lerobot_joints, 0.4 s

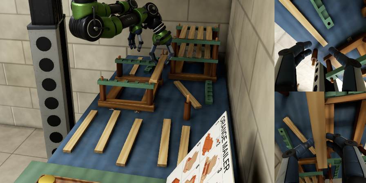R joints -43 -7 104 -35 -77 -119, 392 -15 199, -1 -1 -100, -96 28 1, 26, tips 0 -22 145, 12 21 147, -12 21 146. L joints 48 -17 106 38 -100 74, 293 357 157, 0 0 -100, 49 -87 0, 43, tips 0 31 146, 12 -30 147, -12 -30 146. Torso joints 816. Base. Camera 196 -1380 688, 5 90 -43, 100 -6 0
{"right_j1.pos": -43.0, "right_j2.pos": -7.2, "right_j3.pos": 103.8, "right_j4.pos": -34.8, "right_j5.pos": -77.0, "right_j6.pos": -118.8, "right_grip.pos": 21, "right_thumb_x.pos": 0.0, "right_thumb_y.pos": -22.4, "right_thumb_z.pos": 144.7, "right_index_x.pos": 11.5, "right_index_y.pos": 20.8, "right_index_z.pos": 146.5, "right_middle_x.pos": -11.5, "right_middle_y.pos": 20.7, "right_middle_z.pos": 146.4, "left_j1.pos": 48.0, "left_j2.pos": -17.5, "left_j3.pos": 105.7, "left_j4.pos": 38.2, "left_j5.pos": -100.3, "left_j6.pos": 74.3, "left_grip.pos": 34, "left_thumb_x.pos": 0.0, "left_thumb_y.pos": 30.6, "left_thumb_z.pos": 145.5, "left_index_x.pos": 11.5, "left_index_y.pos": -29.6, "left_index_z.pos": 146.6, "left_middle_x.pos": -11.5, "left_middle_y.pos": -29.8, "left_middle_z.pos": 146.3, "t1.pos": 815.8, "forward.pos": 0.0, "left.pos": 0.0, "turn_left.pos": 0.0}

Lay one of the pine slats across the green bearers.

{"right_j1.pos": -56.7, "right_j2.pos": -1.0, "right_j3.pos": 93.1, "right_j4.pos": -37.1, "right_j5.pos": -81.0, "right_j6.pos": -105.8, "right_grip.pos": 9, "right_thumb_x.pos": 0.0, "right_thumb_y.pos": -0.9, "right_thumb_z.pos": 136.4, "right_index_x.pos": 11.5, "right_index_y.pos": 2.9, "right_index_z.pos": 139.6, "right_middle_x.pos": -11.5, "right_middle_y.pos": 2.7, "right_middle_z.pos": 140.5, "left_j1.pos": 48.1, "left_j2.pos": -17.5, "left_j3.pos": 104.9, "left_j4.pos": 38.2, "left_j5.pos": -99.7, "left_j6.pos": 73.9, "left_grip.pos": 34, "left_thumb_x.pos": 0.0, "left_thumb_y.pos": 30.5, "left_thumb_z.pos": 145.6, "left_index_x.pos": 11.5, "left_index_y.pos": -29.7, "left_index_z.pos": 146.5, "left_middle_x.pos": -11.5, "left_middle_y.pos": -29.9, "left_middle_z.pos": 146.2, "t1.pos": 815.9, "forward.pos": -0.2, "left.pos": 0.0, "turn_left.pos": 0.0}
